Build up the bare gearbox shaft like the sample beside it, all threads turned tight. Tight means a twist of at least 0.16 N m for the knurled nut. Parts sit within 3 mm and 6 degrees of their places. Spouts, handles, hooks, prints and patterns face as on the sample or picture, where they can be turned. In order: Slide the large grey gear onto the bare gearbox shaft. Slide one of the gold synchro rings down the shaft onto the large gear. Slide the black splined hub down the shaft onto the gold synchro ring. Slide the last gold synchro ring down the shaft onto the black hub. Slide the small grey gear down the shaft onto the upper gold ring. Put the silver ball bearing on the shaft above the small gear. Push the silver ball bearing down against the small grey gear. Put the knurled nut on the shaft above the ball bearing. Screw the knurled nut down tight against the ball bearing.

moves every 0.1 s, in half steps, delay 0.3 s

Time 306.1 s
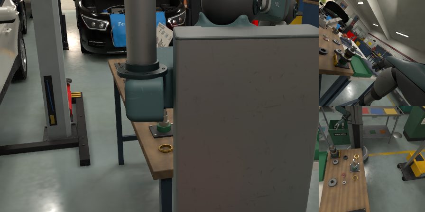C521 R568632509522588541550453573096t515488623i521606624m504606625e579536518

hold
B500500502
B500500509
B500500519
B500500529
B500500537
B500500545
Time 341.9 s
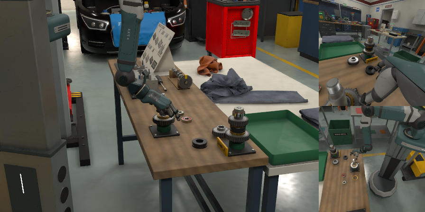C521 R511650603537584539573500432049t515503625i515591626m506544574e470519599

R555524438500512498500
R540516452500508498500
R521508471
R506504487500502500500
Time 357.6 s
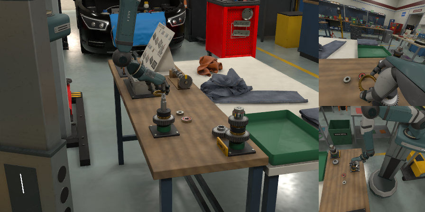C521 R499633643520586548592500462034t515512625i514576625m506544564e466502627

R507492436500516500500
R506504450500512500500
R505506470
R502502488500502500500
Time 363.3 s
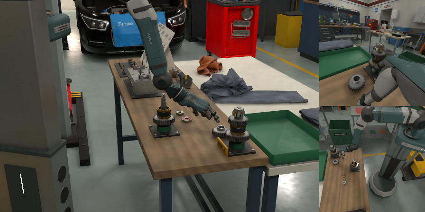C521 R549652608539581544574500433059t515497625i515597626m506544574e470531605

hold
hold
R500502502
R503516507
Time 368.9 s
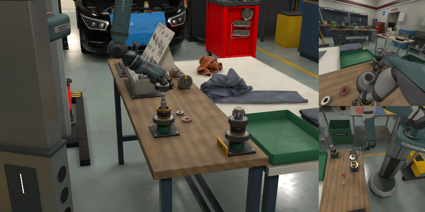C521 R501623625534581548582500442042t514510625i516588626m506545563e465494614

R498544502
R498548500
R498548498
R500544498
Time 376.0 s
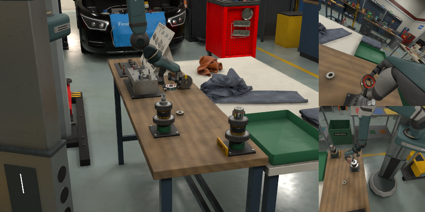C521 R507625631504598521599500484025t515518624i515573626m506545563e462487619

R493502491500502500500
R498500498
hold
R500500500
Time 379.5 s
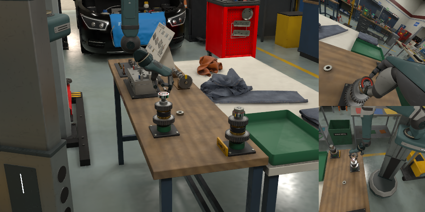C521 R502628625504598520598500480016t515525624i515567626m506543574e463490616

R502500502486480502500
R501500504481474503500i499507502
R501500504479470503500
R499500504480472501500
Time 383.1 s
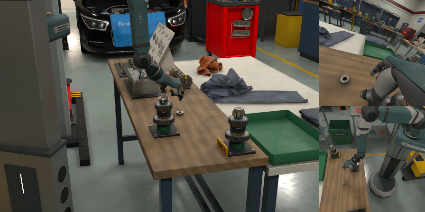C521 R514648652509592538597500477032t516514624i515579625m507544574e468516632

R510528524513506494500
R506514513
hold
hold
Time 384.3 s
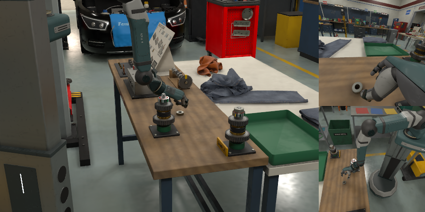C521 R519662664517583553595500469032t515514624i515579625m507544574e466535638

R503524517
R504518513500498500500
hold
R500502502
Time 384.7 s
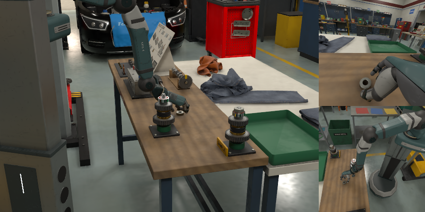C521 R520670670515583554596500472032t515514624i515579625m507544574e463544640

R500500500
hold
Rt500506500i500495500
hold
Ri500495500
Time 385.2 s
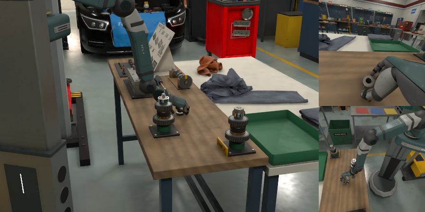C521 R521672672515583554596500473032t515514624i515579625m507544574e463545640

Rt500504500i500495500
Rt500504500i500495500
Rt500504500i500495500
Rt500504500i500494500
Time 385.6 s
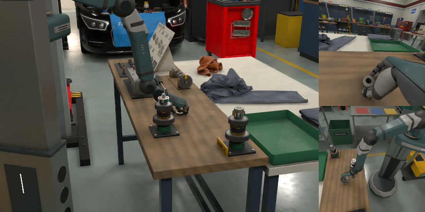C521 R521672672515583554596500473023t515520624i515573625m507544574e463545640

Rt499500500i500499500
Rt500505499i501494499m500500499
Rt500510498i501490497m500500497
R500496500t501514497i502487496
R498482498m500500497
R497462493t501514497i501487497m500500497
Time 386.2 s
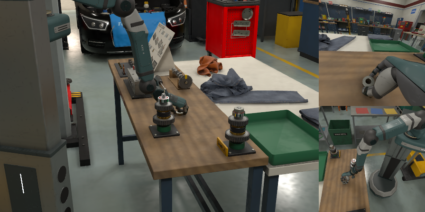C521 R521672672515583554596500473019t515523624i515569626m507544574e463545640

R493440479500504500500m500500497
R486426463500506500500m500500497
R480420452500508500500
R475420445500510500500i502487497m500500497
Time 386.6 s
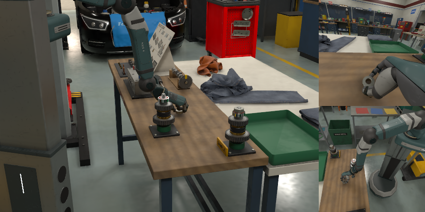C521 R520667670515583554596500473018t515523624i515568625m507544570e465537640

R473422441500510500500
R472424438500510500500m500500497
R472424437500512500500
R470428434500512500500
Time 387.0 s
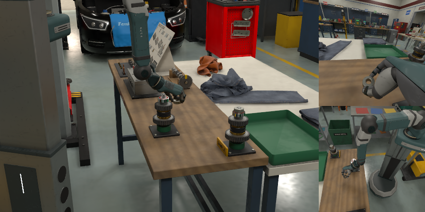C521 R516650660519583553594500466018t515523624i515568625m507544566e467519635

R467432432500514500500m500501498
R466440427500516500500
R467454421500516500500
R469470422500518502500
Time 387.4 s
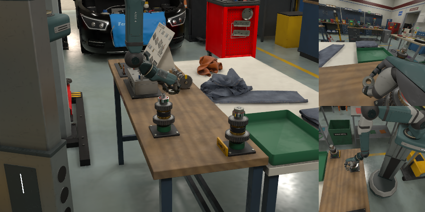C521 R510634646524583551591500458018t515523624i515568625m507544564e467503626

R474488435500516502500
R482500452500510500500
R490502474500506500500
R497500491500502500500
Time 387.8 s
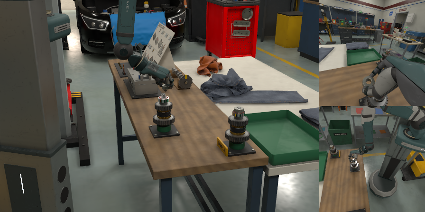C521 R503625630529583548585500447018t515523624i515568625m507545562e466495617

R500500498
hold
R500502500
R500508498
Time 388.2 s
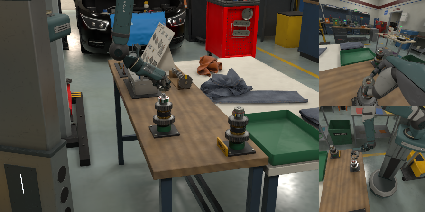C521 R501625625531583547583500444018t515523624i515568625m507545562e466496614

R500516498
R502520498
R500520500
R500518500
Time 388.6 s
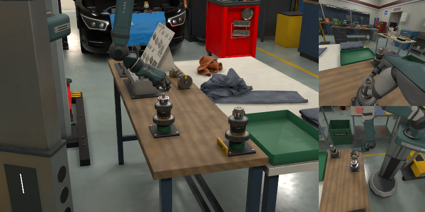C521 R501626625531583546583500444018t515523624i515568625m507545562e466497614

R500516500
hold
hold
hold
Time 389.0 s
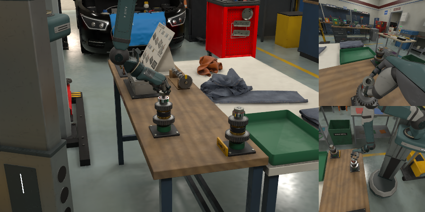C521 R502631625531583546583500444018t515523624i515568625m507545562e468502614

Rt501511498i502490498
Rt500504499i500497499
R500498500t500499500i500501500
Rt500497500i500503500
R502498500491492505500t500495500i500505500
R502498502484484510500t500488500i500513500m500499505
R504498503480478513500t500491500i500511500m500499506
R504500503476476512500t500495500i500507500m499501507
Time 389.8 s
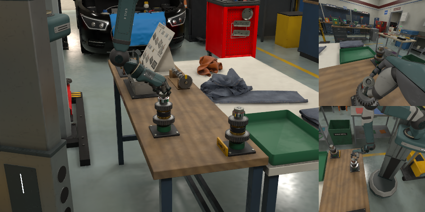C521 R501632625531583546583500445022t515521624i515570625m507545562e468501614

R503500505476474512500m499500506
R503500505476472510500m500500505
R503498505476470508500m500499504
R501500504476470508500
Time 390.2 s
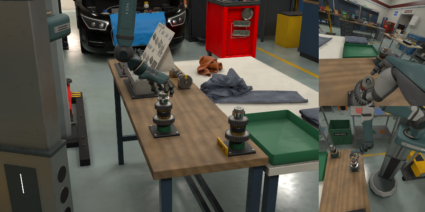C521 R502632625517592536591500459036t515512624i515582625m506544569e466496615

R501500504477470506500
R503500505477470504500
R501500506479470503500
R499502506480470501500
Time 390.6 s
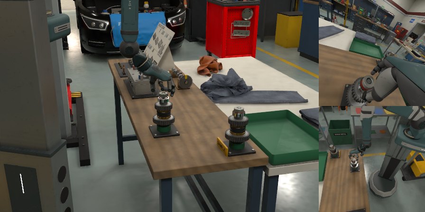C521 R502632625504598521598500479036t515512624i514582625m506543574e465493616

R499502504482472499500
R499500504484478499500
R500500502492486501500
hold
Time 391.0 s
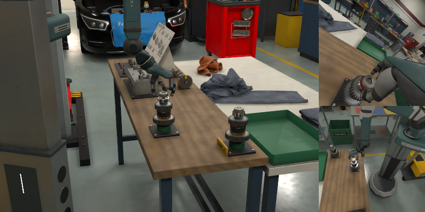C521 R502632626500600506600500502036t515512624i514582625m506543574e464492618

R500500500500500500500
hold
R498500502
R484500501
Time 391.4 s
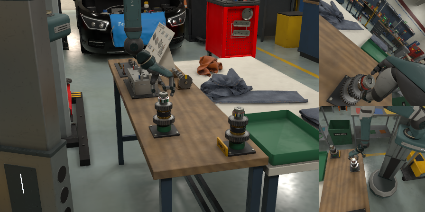C521 R502632626500600500600500510036t515512624i514582625m506543574e464492618

R472500497
R474500484500504500500
R480500472500506500500i501499500
R472500473500506500500i501495500
R460500483i501493500
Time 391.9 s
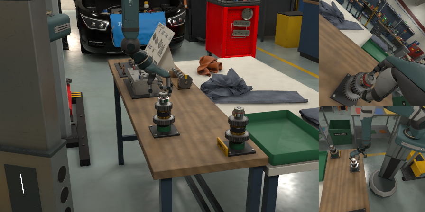C521 R498632625500600500600500509037t515512624i514585625m506543574e464492618

R455500501500498502500i501491500
R456500519500494502500i502488500
R473500538500490500500i503489500
R496500550500488500500i504492500
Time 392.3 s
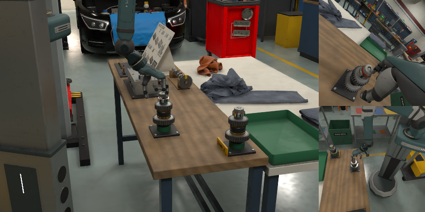C521 R492632620500600500600500506038t515512624i513587625m506543574e464492615

R519500544500490500500
R535500530500492500500i501503501
R541500509500498500500i500506501
R542500493500502500500i499509501
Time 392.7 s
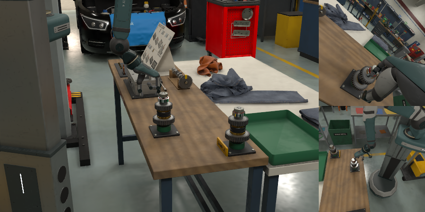C521 R489632628500600500599500512031t515512624i516573625m506543574e464492620

R532500477500508500500i499511501
R521500461500510500500i496514501
R500500451500510500500i496508500
R481500456500510500500i496501499
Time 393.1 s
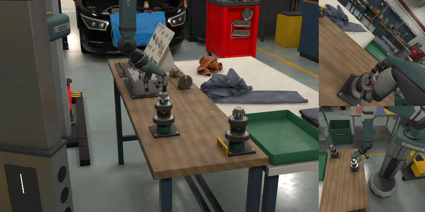C521 R496632629500600500599500512033t515512624i519578626m506543574e464492620

R466500476i498497499
R458500495i499494500
R461500514500496500500i500491500
R469500529500490500500i503488501
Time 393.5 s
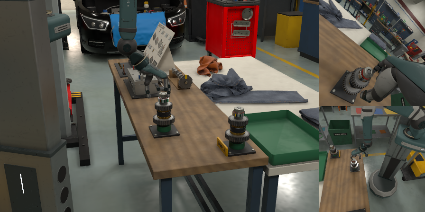C521 R494632621500600500600500506040t515512624i513590625m506543574e464492615

R486500548500486500500i504486501
R508502560498486500500i504490500
R532504548498490502500
R543502521i501503501
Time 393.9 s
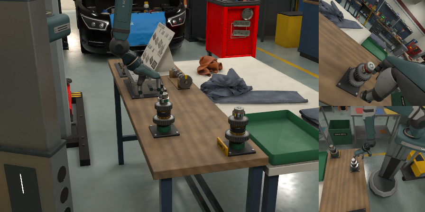C521 R488632623500600501600500509033t515512624i513577625m506543574e464492618

R541500495500502500500i500505501
R534498481500506498500i499508501
R522500467500510500500i497512501
R512500451500512500500i495514500
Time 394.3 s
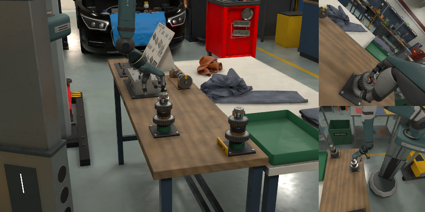C521 R494632629500600500599500513030t515512625i519570625m506543574e464492621

R490500450500510500500i495505499
R469500464500508500500
R459498489500502500500i498496500
R458500509500498500500i499494500
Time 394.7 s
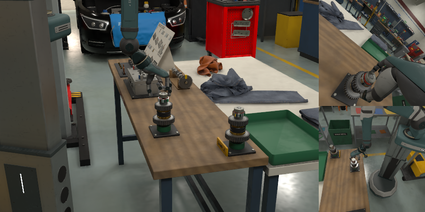C521 R497633622500600500600500507038t515512624i515588625m506543574e464492616

R467502525500492500500i502490501
R479500543500488500500i503487501
R499500557498486502500i503487501
R523504559498486502500i503495500
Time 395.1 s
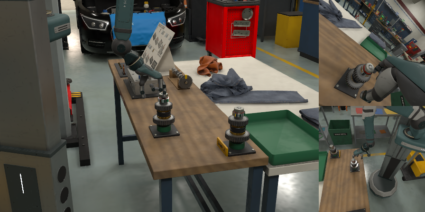C521 R490632621500600501600500506039t515512624i512589625m506543574e464492616

R541504533
R546502506500498500500i501505500
R537498486500504500500i500508501
R529498474500508498500i498512501
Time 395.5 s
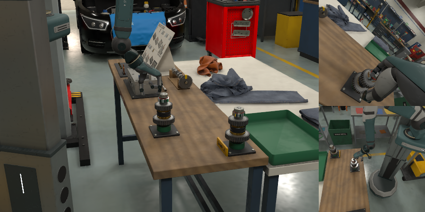C521 R492633629500600500599500513030t515512624i516572625m506543574e464492621

R537496474i496515501
R540498476i495510500
R526498488i497503500
Ri499499500
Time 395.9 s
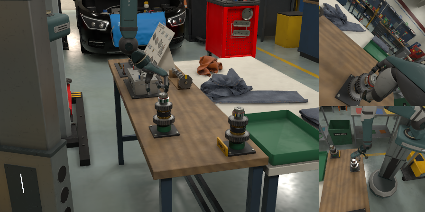C521 R498632627500600500599500511035t515512624i517582626m506543574e464492619

R499498504500500500500i500497500
Ri500497500
R502500498
R499500496i500499500
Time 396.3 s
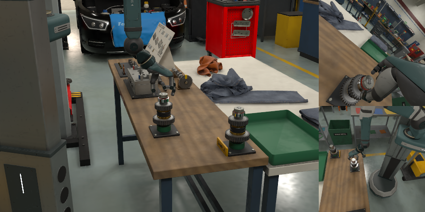C521 R502632626500600500600500510036t515512624i515583626m506543574e464492618

R487502480500506500500
R478502464500510500500
R472502475
R472500495500500500500
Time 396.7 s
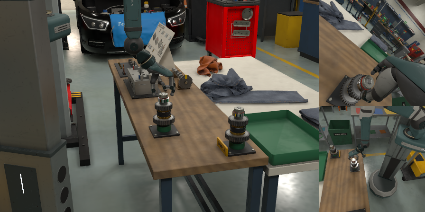C521 R501632624500600500600500508036t515512624i515582626m506543574e464492617

R467500501
R462500496500500500500
R457500503i502493500
R459500515500496500500i503490500
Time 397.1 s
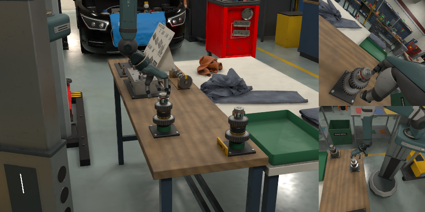C521 R495632621500600500600500506038t515512624i514587625m506543574e464492615

R472500534500490500500i504490500
R488502547498488502500i504493500
R511502540500488502500i502499500
R528500529500492500500i500502500
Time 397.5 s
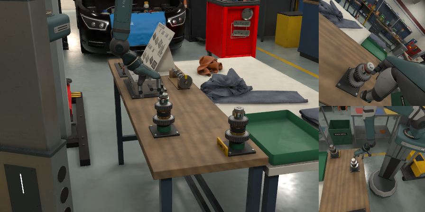C521 R488632623500600501600499508034t515512624i515578625m506543574e464492617

R536498514i499504501
R540498503500502500500i498507501
R537500486500506500500i497510501
R526500468500508500500i497510500
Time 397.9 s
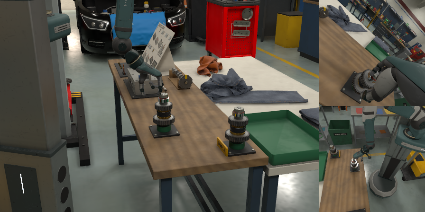C521 R491632629500600500599500514031t515512624i517574625m506543574e464492621

R510500455500510500500i496508499
R493500454500512500500i497501499
R475500467i498496500
R463500482500504500500i499494500
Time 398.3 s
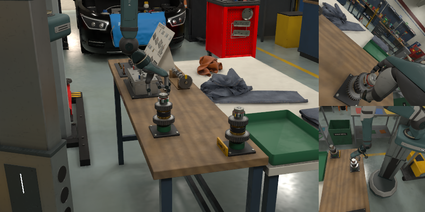C521 R497632625500600500600500510039t515512624i515588625m506543574e464492618

R460500497500500500500i501492500
R460500511500496500500i502489500
R469500529500492500500i503488501
R484502546500488500500i503490501
